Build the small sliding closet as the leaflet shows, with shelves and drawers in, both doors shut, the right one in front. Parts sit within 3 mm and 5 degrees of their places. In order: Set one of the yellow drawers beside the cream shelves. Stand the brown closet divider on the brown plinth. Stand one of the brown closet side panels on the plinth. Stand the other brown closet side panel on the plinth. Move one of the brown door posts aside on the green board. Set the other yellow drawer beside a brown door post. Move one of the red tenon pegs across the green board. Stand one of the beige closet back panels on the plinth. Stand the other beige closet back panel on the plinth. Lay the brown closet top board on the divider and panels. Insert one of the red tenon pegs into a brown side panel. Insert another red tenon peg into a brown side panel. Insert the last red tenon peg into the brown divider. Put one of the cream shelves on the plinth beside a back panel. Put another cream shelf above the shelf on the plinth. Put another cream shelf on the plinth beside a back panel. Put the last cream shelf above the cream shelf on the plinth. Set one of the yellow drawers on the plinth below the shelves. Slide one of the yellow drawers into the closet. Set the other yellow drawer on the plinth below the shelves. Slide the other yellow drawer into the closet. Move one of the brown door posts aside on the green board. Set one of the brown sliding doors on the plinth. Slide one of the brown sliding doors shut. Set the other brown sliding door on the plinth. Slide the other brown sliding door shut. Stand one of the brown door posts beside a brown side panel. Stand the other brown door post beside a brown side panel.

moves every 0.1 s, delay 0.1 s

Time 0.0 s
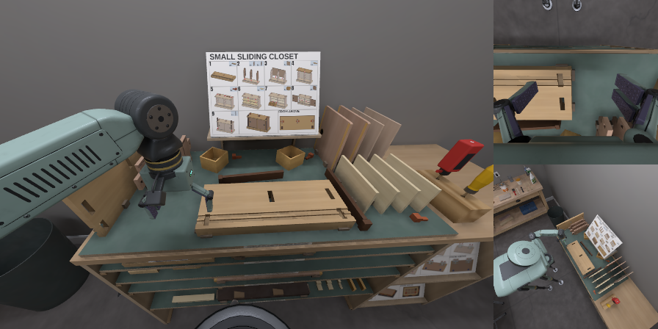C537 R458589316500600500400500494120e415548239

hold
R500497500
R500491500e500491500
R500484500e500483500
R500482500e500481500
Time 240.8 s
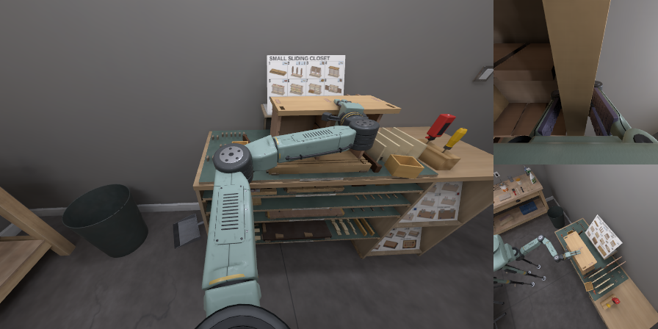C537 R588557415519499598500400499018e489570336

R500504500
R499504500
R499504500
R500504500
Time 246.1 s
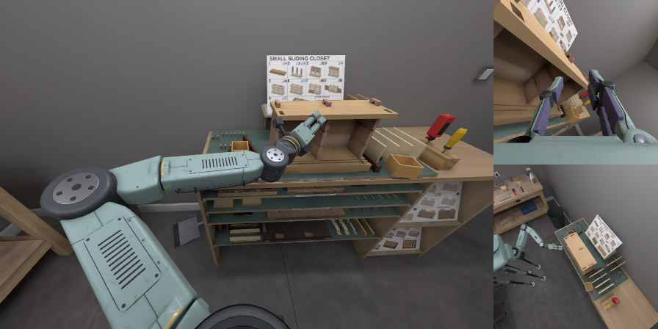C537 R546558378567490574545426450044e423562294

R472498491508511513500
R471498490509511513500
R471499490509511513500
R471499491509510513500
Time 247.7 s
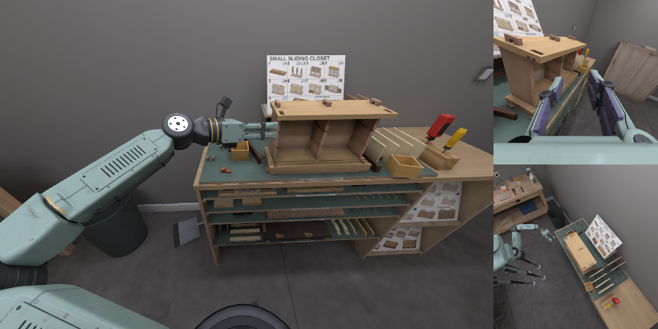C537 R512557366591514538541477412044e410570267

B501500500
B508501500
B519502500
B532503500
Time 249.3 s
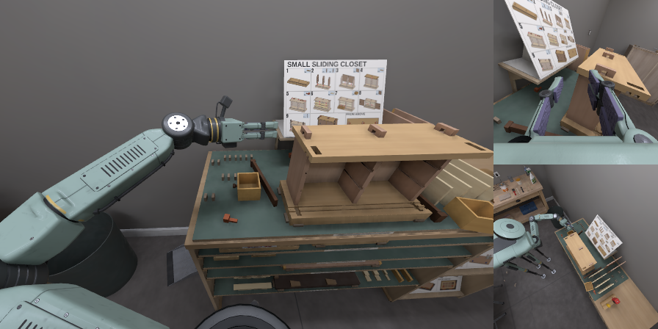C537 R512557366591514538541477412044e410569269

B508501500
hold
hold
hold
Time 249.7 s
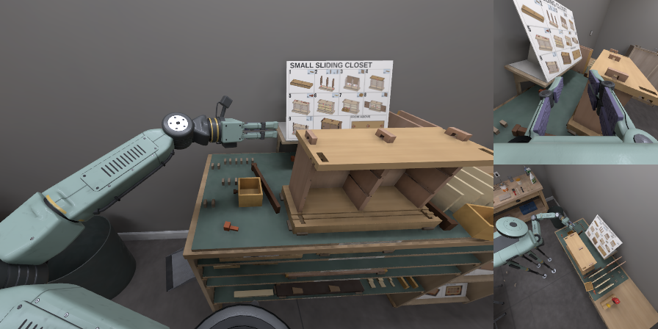C537 R512557366591514538541477412044e410570268

hold
hold
hold
R501506498501501502500
R501514495502502505500
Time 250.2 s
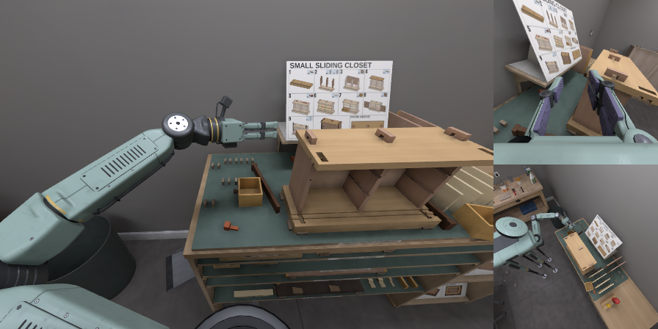C537 R512557366591514538541477412044e410570267

R502527491503504509500
R501537488504506512500
R496542486504508514500
R488541485505509514500
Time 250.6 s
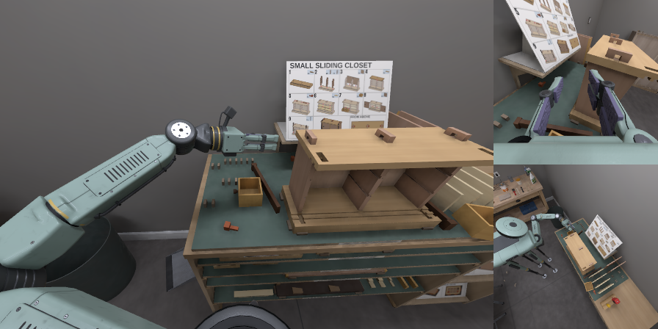C537 R512569362591525533537487408044e409571266

R477538483505510514500e497504488
R468534483505511514500
R462531482504512514500
R460531479503513513500
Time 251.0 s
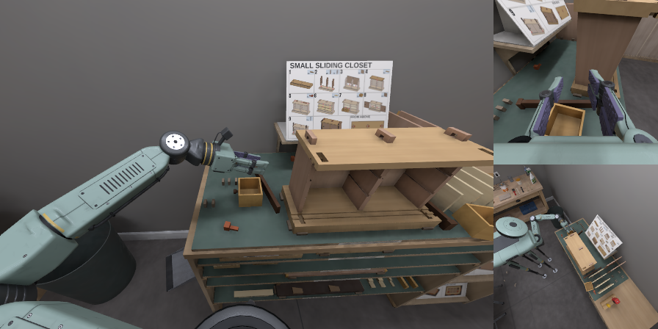C537 R502585355588541522524501403044e408575260

R462529476501513512500
R463528474499514512500e499499490
R463527472498515512500e500495492
R463527471498515512500
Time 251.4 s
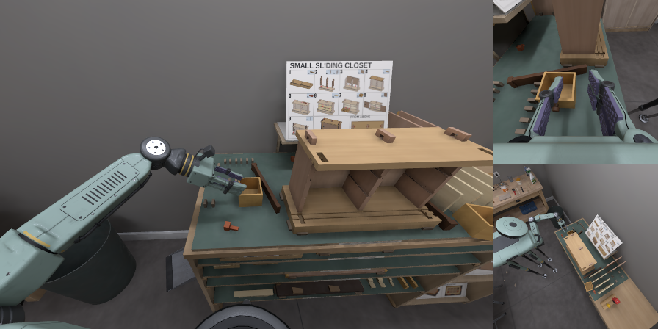C537 R484599342582557504502504400044e407576255

R464526472498515511500
R468523475498514510500
R476518481498510508500
R484511488499506506500
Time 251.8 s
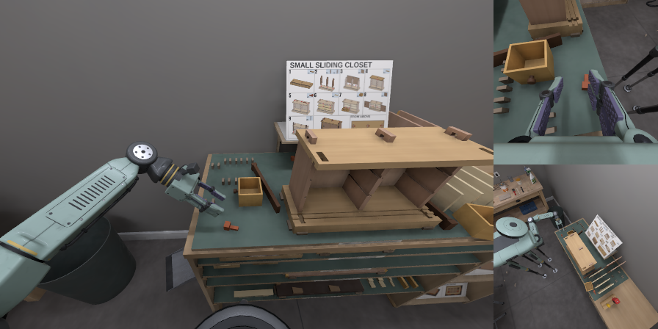C537 R471608332573567488483501401044e407576251

R493505494499503503500
R498501498
hold
hold
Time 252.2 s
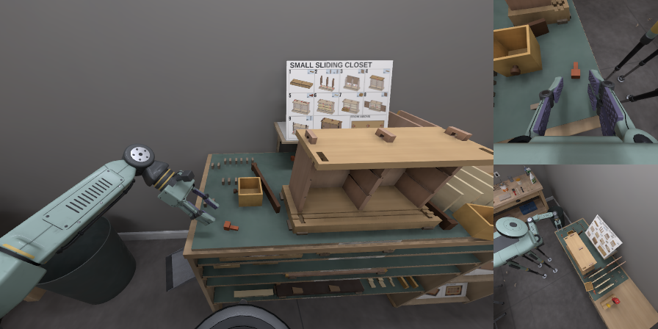C537 R469609330571569486481500402044e407576251

hold
hold
hold
R505505499
R511511498e500500500
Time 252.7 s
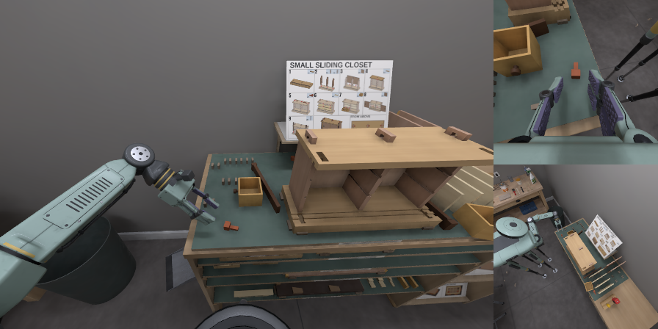C537 R469610330571569486481500402044e407576251

R517517497
R520520496501500500500
R518518496
R514514496
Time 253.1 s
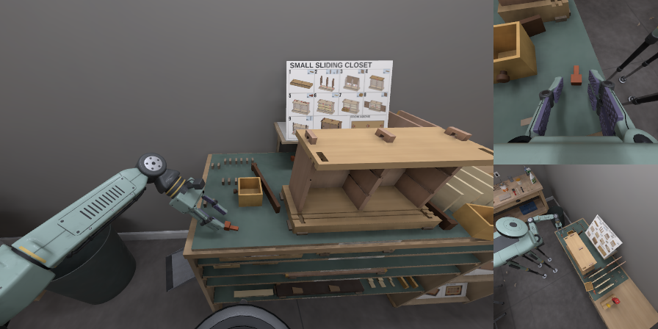C537 R477618329571569486480500402044e406579251

R509509498
R505505499
hold
hold
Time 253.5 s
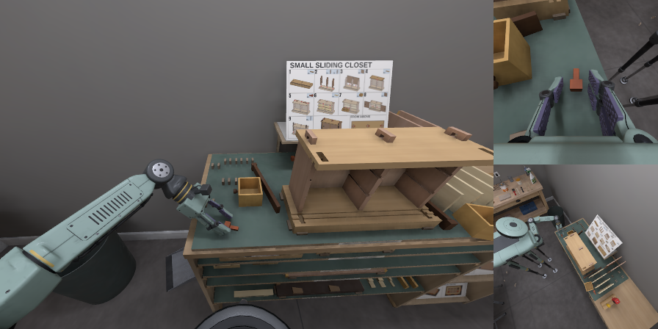C537 R479620328571569486481500402044e406580251

R500500500500500500460
R500500500500500500460
R500500500500500500460
R500500500500500500463
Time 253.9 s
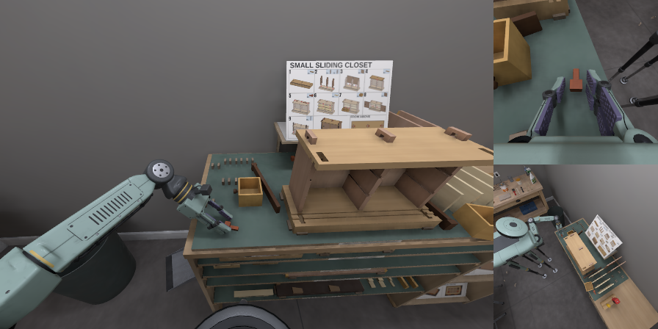C537 R479620328571569486481501402025e406580251

hold
hold
hold
hold
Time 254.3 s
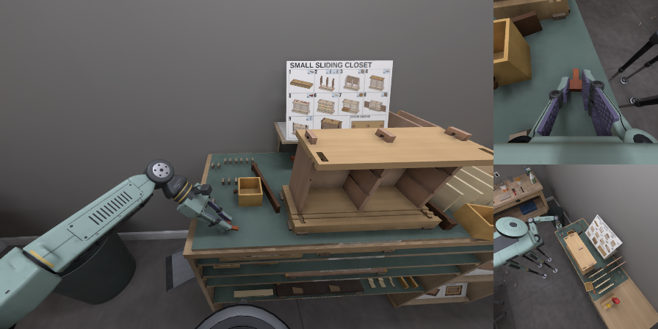C537 R479620328571569486481500402021e406580251

hold
hold
R495492501
R493482503499500499500
R504469506497499496500
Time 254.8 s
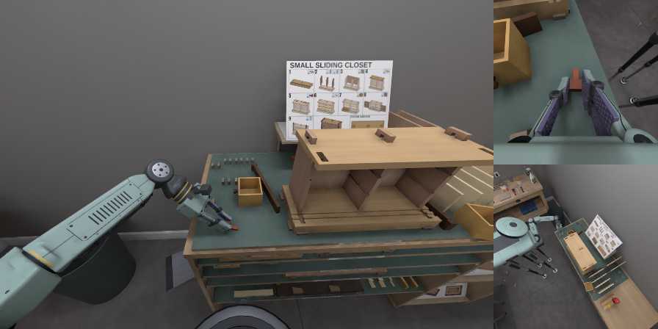C537 R478618329571569486481500402021e406579251

R519460508496499492500e502490515
R529455508495500490500e503488520
R531453508494500489500
R532453508494499489500
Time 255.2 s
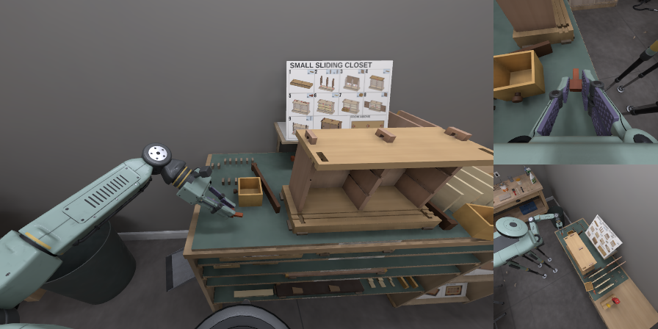C537 R488599332579559482481495402021e408574259

R531454507495499489500
R532453506495501489500e506493524
R532453506495502489500e507494526
R531453506495503489500e508495527
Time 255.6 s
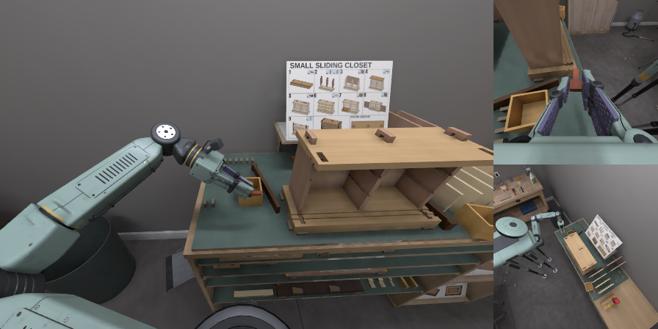C537 R499582335586547478479492402021e410571269

R531452505495504489500e510495529
R531453504495505489500e512495531
R531455504496506489500e514495533
R533457505496507490500e517494535
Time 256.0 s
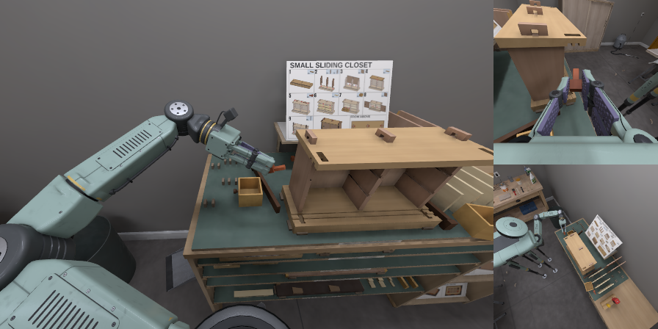C537 R514559337590530468470489405021e415568282

R537459507496507491500e521493538
R540464508496506493500e524492538
R543467509497507494500e529491540
R546472510498507495500e533491540
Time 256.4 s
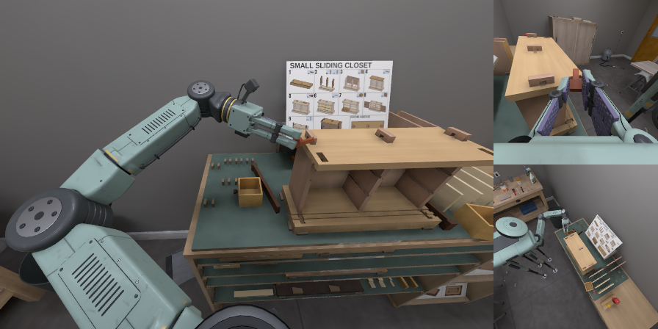C537 R530544340588519457459487410021e426564299

R547476511498506496500e536490538
R548479510498505498500e537486532
R549484510e537486528
R552490509501499502500e535482521
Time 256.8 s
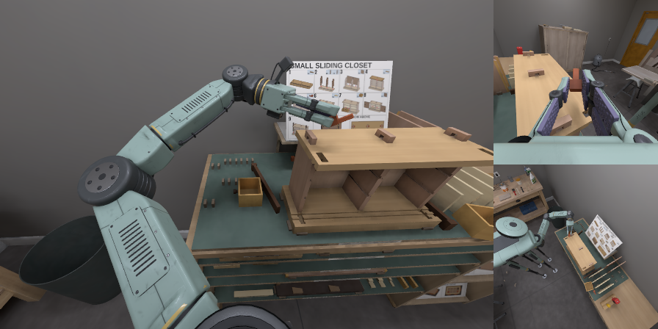C537 R548535344585516450451487414021e442559314

R553496509503496505500e534478516
R553502508504493509500e532479512
R552508507505490511500e529487512
R553511507506488512500e529492512
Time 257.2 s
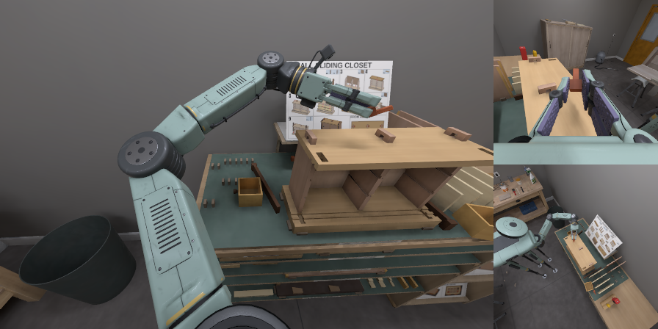C537 R573535348586528457459486410021e456551320

R554513507507487512500e531491511
R554513506507487513500e535489510
R553513506507487513500e538488508
R553513507508486513500e543487507
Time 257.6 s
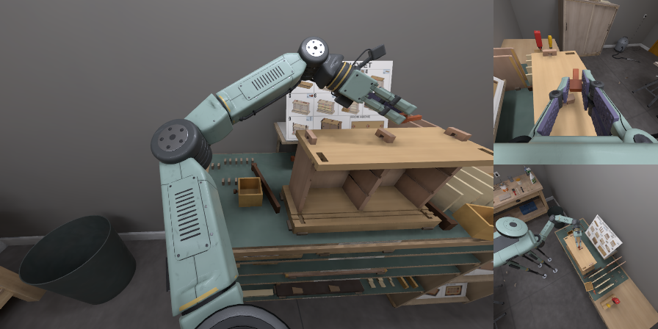C537 R596540350585547475478488403021e471547325

R553513507508486513500e548488505
R553513507507487513500e553490504
R551514507507487513500e556494502
R542512506506489510500e549499501
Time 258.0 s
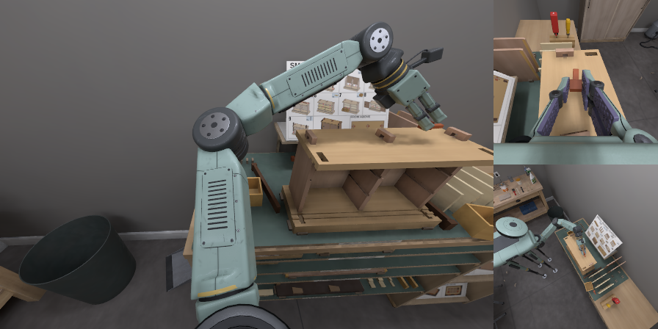C537 R618545353577564494496495400021e494544327

R532511504505492508500e540504500
R520510503503495504500e525507502
R511509502502497502500e512508503
R504507502e505508503
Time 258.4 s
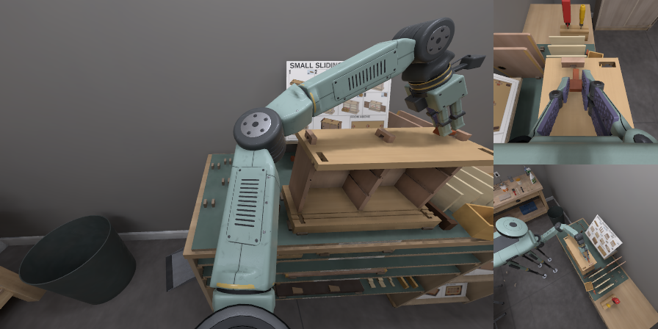C537 R627549354572569503504500400021e506546328

R502504501e504508503
Re502505502
hold
R500500500
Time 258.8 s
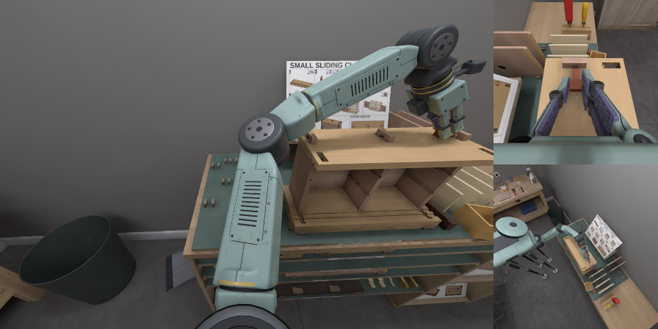C537 R628550354572570504505500400021e507548329

hold
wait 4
R501501501
R503501502
R505501502
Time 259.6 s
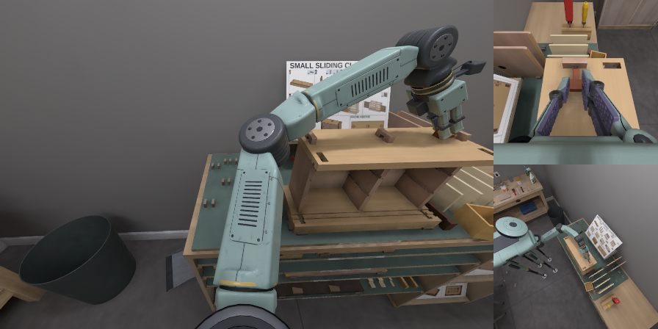C537 R629551355572570504505500400021e508548329

R506500502
R506500501
R506500500
R506500500500499499500
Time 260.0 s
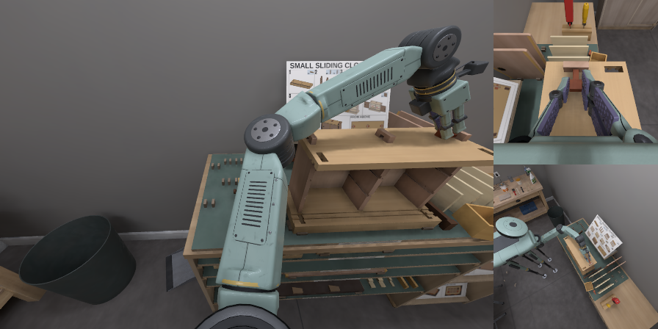C537 R632551355572570504505500400021e511548328

R506500501
R506500501
R506500500
R506500500
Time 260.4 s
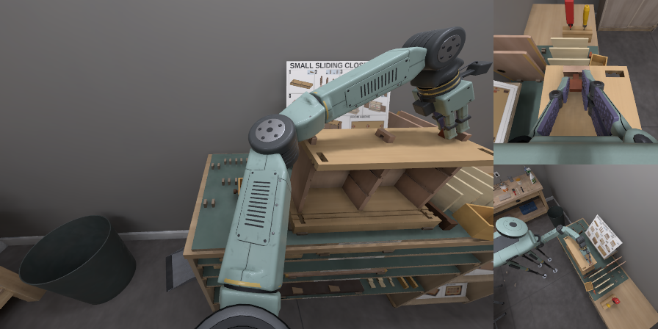C537 R634551355572569504505500400021e513548328

R506500500
R505500501
R506500500
R505500500
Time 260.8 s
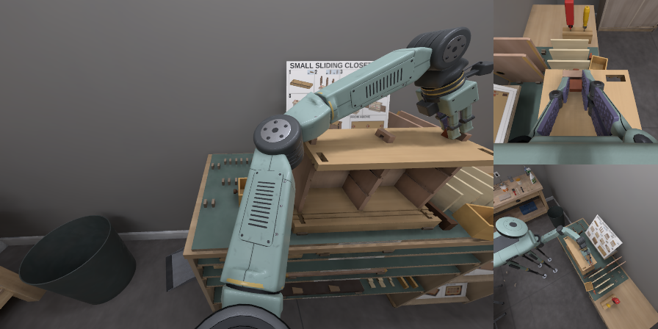C537 R637551355572569504505500400021e515548327

R503500500
hold
R501500500
R501500500
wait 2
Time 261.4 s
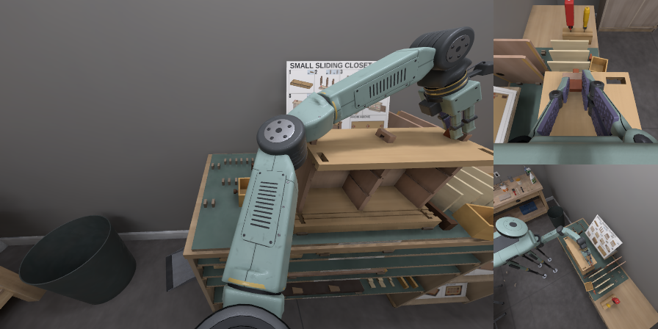C537 R637551355572569504506500400021e516548327

hold
hold
hold
hold
R501500500500500500515
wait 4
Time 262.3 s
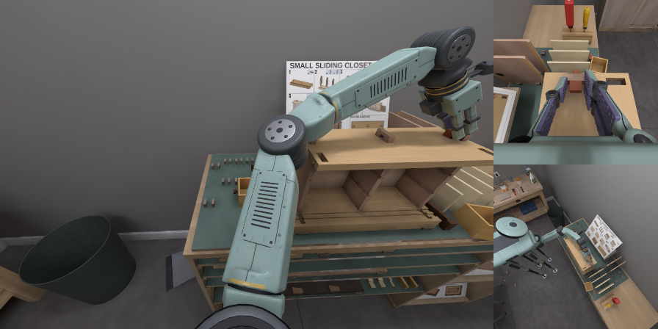C537 R638551355572569504505500400036e517548327

hold
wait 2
R496493499
R491486500500501500508e498497499
R482478502501502499500e493497501
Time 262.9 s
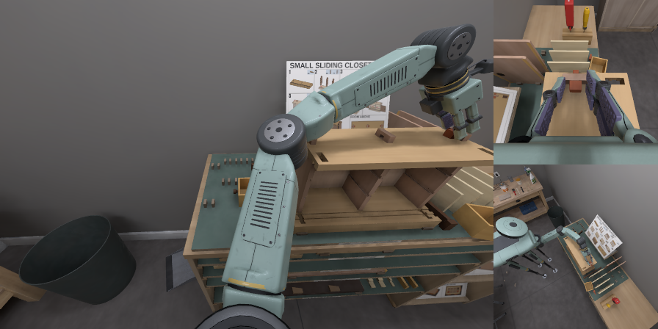C537 R636548355572569504505500400036e516547327

R474475506501503497500
R465481513502506493500
R458489519502510490500
R453494524503512488500
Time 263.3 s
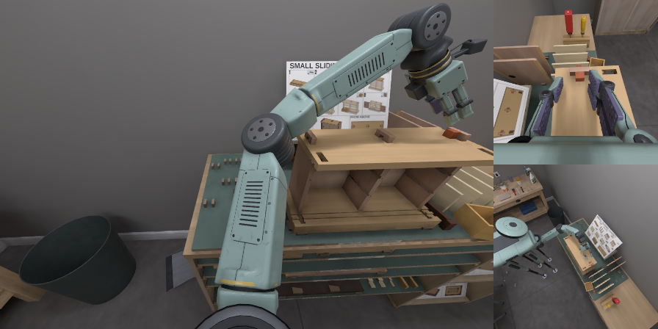C537 R619540361579561498494504400044e504550330

R453496525503513487500
R453496525503513486500
R453496524503513486500
R451497525504513487500
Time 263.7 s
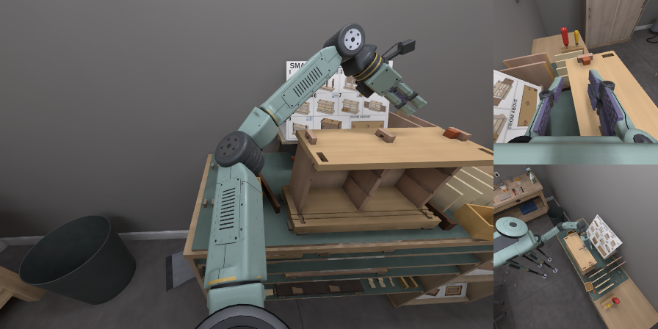C537 R602538370588546487480511403044e490564335

R451497524504514487500
R452496524503514487500
R452496525503513486500
R455497523503512487500
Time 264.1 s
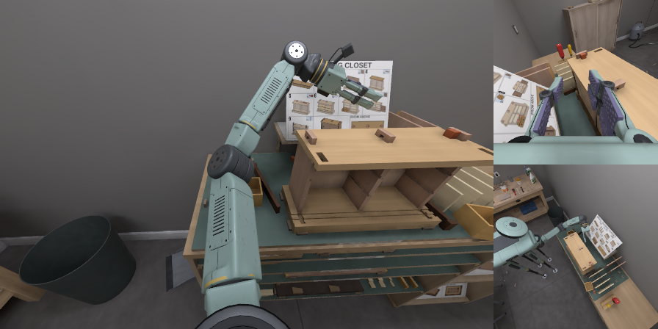C537 R581536380591530472465521409044e487571336

R458498522503512488500
R469498516503509491500
R481499509502506495500
R491499504501503498500
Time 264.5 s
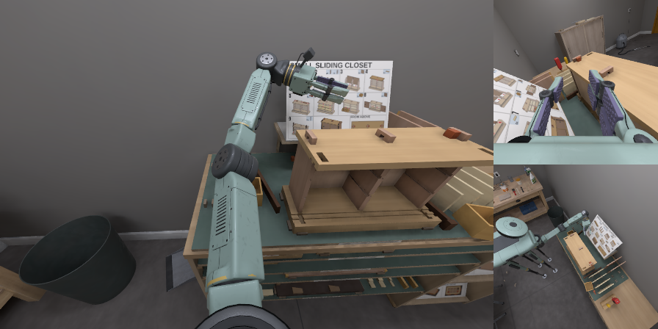C537 R566535388590519461457530415044e490568336

hold
hold
hold
hold
Re497496499
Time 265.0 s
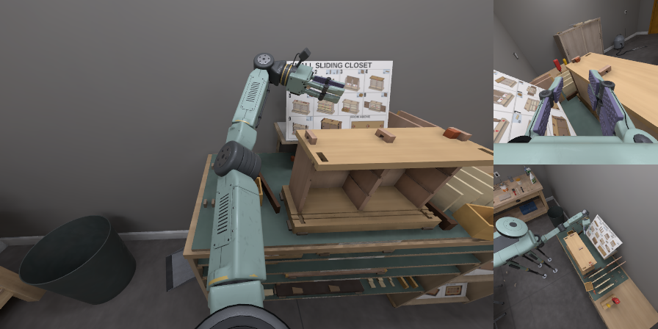C537 R566535388590519461457530415044e491567335

Re493492498
Re490489497
Re491489497
Re493489497
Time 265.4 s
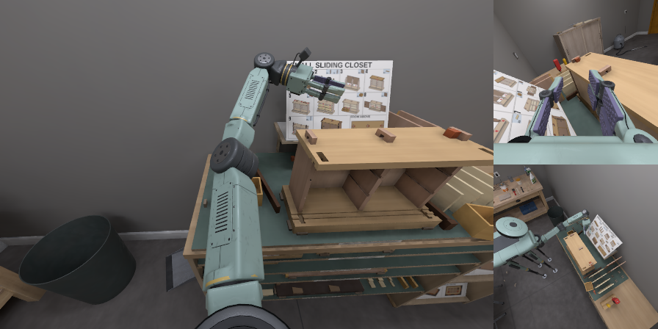C537 R566535388590519461457530415044e488563334

Re493488496
Re494487496
Re496487496
Re497487496
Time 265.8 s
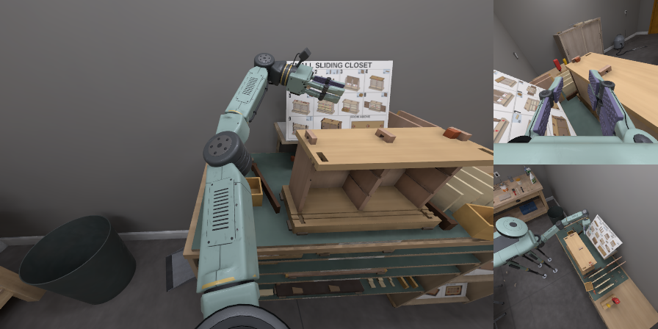C537 R566535388590519461456530415044e486558333

Re498486496
Re498487495
Re500487495
Re501488496
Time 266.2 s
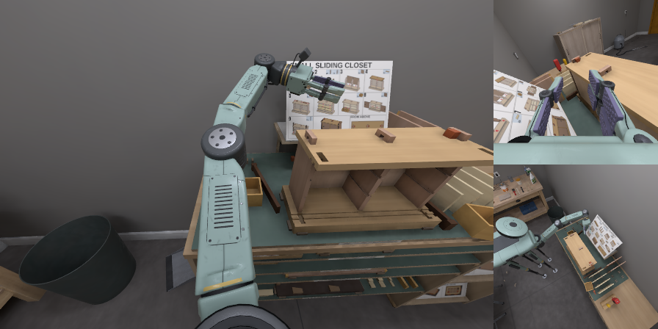C537 R566535388590519461457530415044e485553331

hold
hold
hold
R493504500500499500500
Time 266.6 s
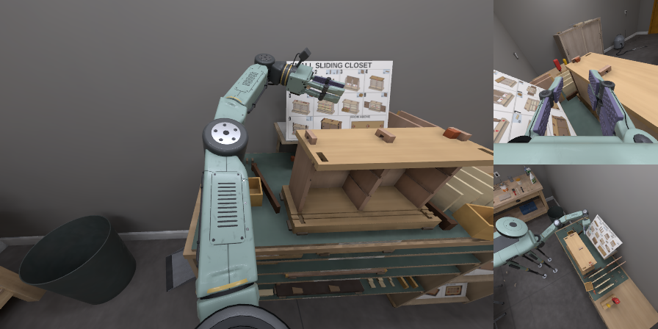C537 R566535388590519461457530415044e485551330

R485509500501498500500e475497494
R471517501503496500500e458498489
R460524501505494500500e446504486
R454529502505493501500e444510484
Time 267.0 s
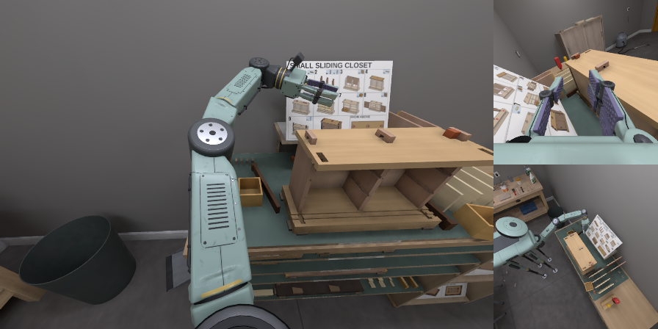C537 R555541388592520467462534414044e469551326

R453532503505492502500
R455535505505490503500
R455538507505489504500
R457538507505489504500e462505476
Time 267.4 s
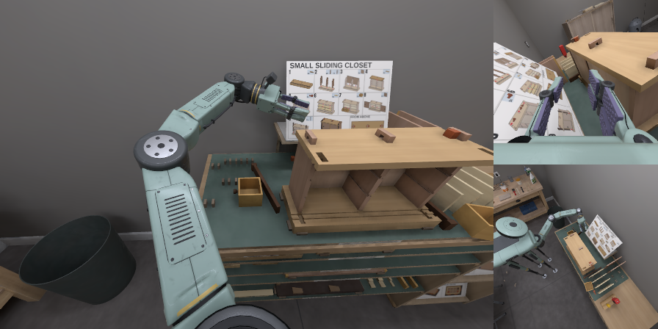C537 R539554389595524480471538412044e448555317

R457540508505489504500e465505474
R461538508504489504500
R465539510503489504500
R474539513500490503500
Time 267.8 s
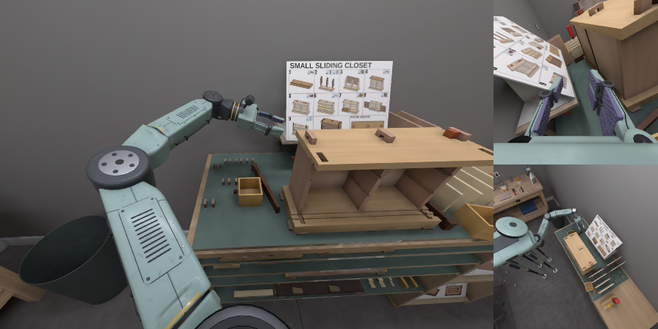C537 R520573393595531499485543411044e435559308

R485538515497492502500
R499539520494493501500e503514508
R510538524491494500500e513513517
R521539527488495499500
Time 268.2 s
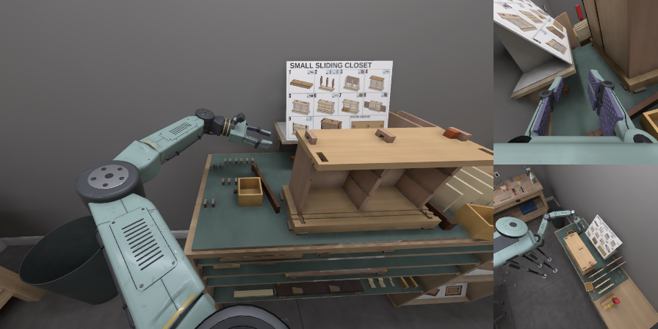C537 R518589401594532507494536407044e435565310

R527539529486495498500
R531538529485495497500
R532537529485495497500
R531536528486495497500
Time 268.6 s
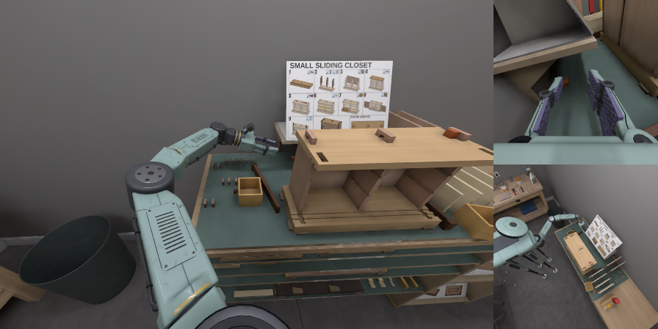C537 R528603412595530506500518402044e449576323

R528534527487496497500
R521526521491497498500
R514516513494497499500
R507507506
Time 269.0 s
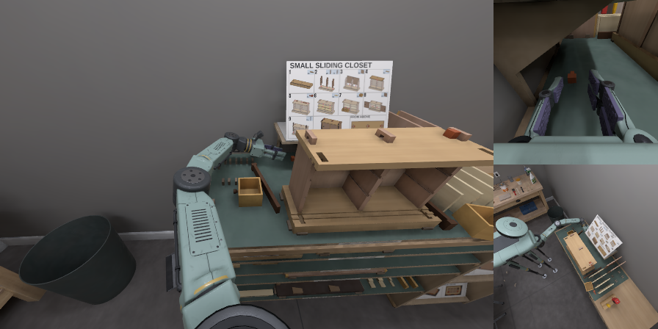C537 R539616422596527505506500400044e463586331

hold
hold
hold
hold
